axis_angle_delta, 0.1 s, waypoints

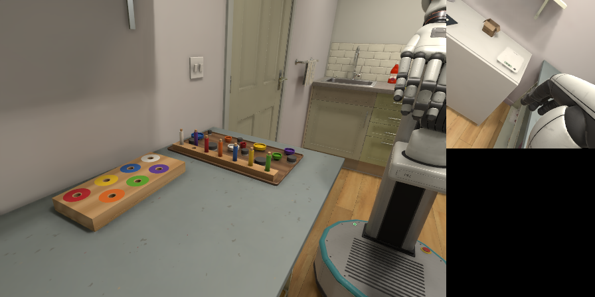R 483 -99 1122, 0 0 -100, 100 0 0, 136, tips 21 -16 175, 30 148 177, 6 149 178, -18 150 173, -40 147 146. Base. Camera 1267 -167 1248, -76 -52 -39, -57 82 3

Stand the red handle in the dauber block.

position: 0.1 0.0 0.0; rotation: -0.11 0.99 0.01 0.2
base: 3.2 2.2 -4.5
